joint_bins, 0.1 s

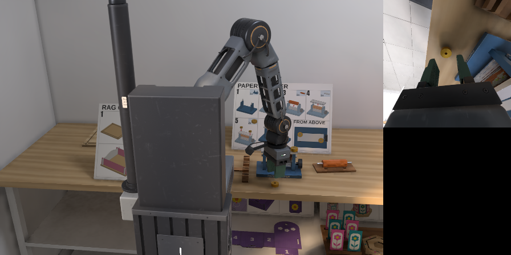R joints 50 34 132 -1 15 11, 267 -248 62, 0 0 -100, 87 50 0, 40. Torso joints 563. Base. Camera -1130 -235 799, 91 19 -37, 19 -98 -4

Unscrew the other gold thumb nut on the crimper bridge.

126 122 126 128 136 170 109 128 128 128 128
